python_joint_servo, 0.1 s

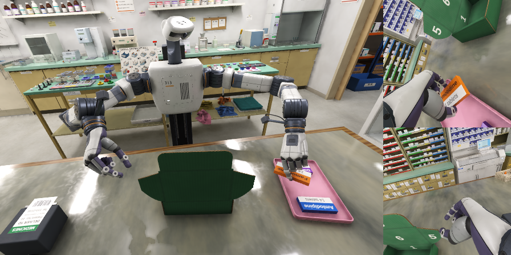R joints 71 49 -51 100 60 -61 84, 673 -182 225, 29 69 -67, 92 -38 0, 11, tips 15 28 124, 15 65 125, 6 44 75, -10 40 66, -21 39 59. L joints 80 64 -76 91 78 -55 -20, 642 365 89, 23 26 -94, -74 67 0, 32, tips 15 -15 124, 15 -78 125, 6 -45 63, -10 -42 56, -22 -42 51. Torso joints 574. Base. Camera 1041 -15 569, -84 7 -53, 12 99 -5
right.servo_j([1.241, 0.861, -0.896, 1.740, 1.041, -1.071, 1.472])
right.gripper.move(0.011)
right.move_thumb(0.015, 0.028, 0.124)
right.move_index(0.015, 0.065, 0.125)
right.move_middle(0.006, 0.044, 0.075)
right.move_ring(-0.010, 0.040, 0.066)
right.move_little(-0.021, 0.039, 0.059)
left.servo_j([1.398, 1.113, -1.325, 1.594, 1.361, -0.952, -0.346])
left.gripper.move(0.032)
left.move_thumb(0.015, -0.015, 0.124)
left.move_index(0.015, -0.078, 0.125)
left.move_middle(0.006, -0.045, 0.063)
left.move_ring(-0.010, -0.042, 0.056)
left.move_little(-0.022, -0.042, 0.051)
torso.move(0.574)
base.move(0.000, 0.000, 0.000)

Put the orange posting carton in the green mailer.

right.move_thumb(0.015, 0.028, 0.125)
right.move_little(-0.020, 0.039, 0.059)
left.servo_j([1.394, 1.079, -1.298, 1.554, 1.506, -0.969, -0.571])
left.gripper.move(0.017)
left.move_thumb(0.016, -0.027, 0.122)
left.move_index(0.016, -0.067, 0.123)
left.move_middle(0.006, -0.044, 0.063)
left.move_ring(-0.011, -0.042, 0.056)
